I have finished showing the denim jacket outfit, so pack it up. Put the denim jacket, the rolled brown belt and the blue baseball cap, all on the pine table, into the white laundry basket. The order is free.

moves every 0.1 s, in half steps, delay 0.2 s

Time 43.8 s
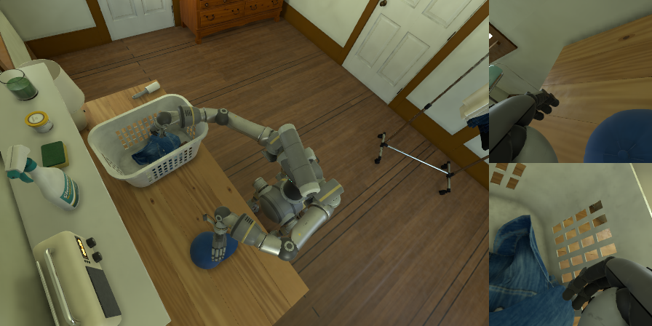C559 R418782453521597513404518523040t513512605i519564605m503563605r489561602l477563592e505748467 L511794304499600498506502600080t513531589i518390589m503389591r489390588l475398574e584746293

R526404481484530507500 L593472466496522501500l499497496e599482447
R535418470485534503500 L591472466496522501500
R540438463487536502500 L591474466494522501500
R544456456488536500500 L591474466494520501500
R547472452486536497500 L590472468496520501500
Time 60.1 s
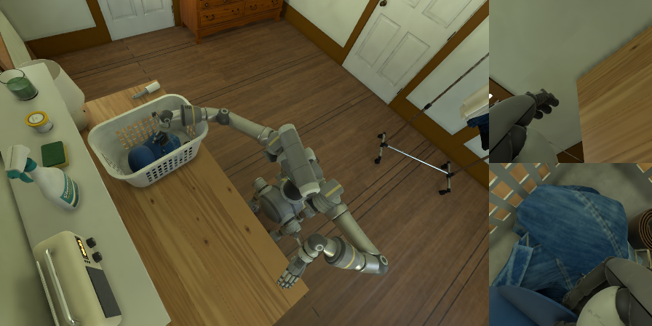C559 R411794444439553442539585537006t513526604i517546605m504544603r491544600l477548591e507754472 L587769277490599487561517577080t513531589i518390589m503389590r489389587l475396572e682749283

R535438528511500488500t500490501i500512500m500512501r499512501l500512500
R529424520t500489500i500512500m500512500r500512501l501511500
R526412513498500500500t500492500r500509500l500511499
R523404509495500503500t500496500l500507500
R521404508495500505500e510468510
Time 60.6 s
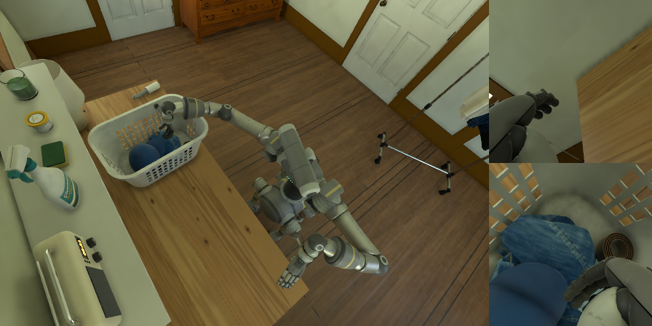C559 R420780451444564447546577544042t513512605i517566605m504566606r489565602l477566592e510749476 L587769277490599487561517577080t513531589i518390589m503389590r489389587l475396572e682749283

R521406508497500505500r500501500
R521404508497500505500
R519406508495500505500
R517412508
R511444504498500502500
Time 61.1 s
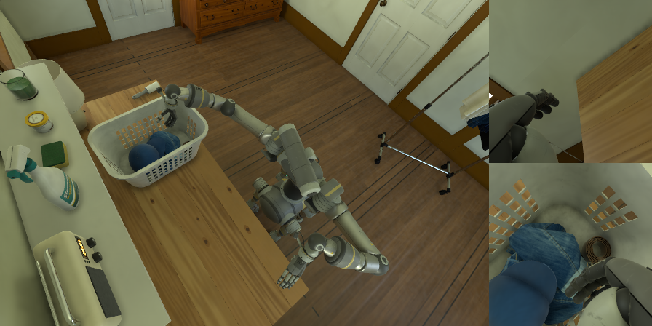C559 R426754454442560445543580541051t513507605i517570606m504571605r490571602l476573592e512741478 L587769277490599487561517577080t513531589i518390589m503389590r489389587l475396572e682749283

hold
R500500500
hold
hold
hold
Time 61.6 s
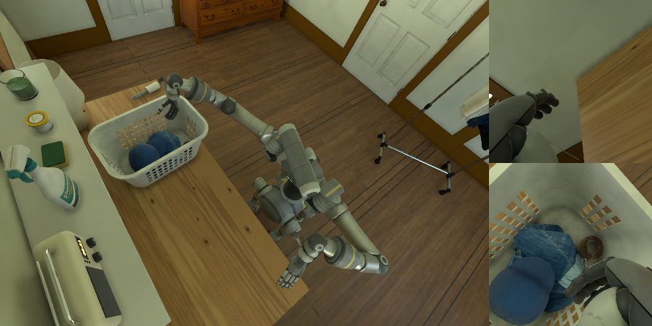C559 R428741455441557444542582540051t513507605i517570606m504571605r490571602l476573592e512737477 L587769277490599487561517577080t513531589i518390589m503389590r489389587l475396572e682749283

hold
hold
hold
hold
hold
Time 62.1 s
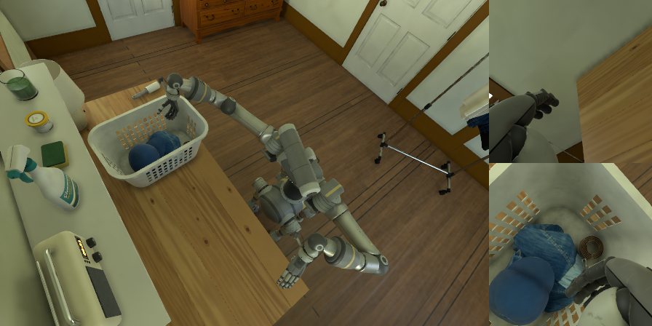C559 R428741455441557444542582540051t513507605i517570606m504571605r490571602l476573592e512737477 L587769277490599487561517577080t513531589i518390589m503389590r489389587l475396572e682749283

hold
hold
hold
hold
hold
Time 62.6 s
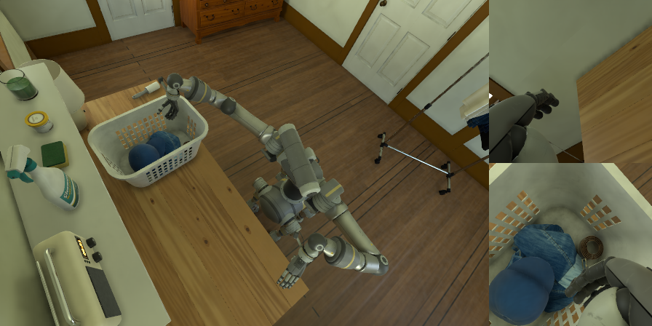C559 R428741455441557444542582540051t513507605i517570606m504571605r490571602l476573592e512737477 L587769277490599487561517577080t513531589i518390589m503389590r489389587l475396572e682749283

done
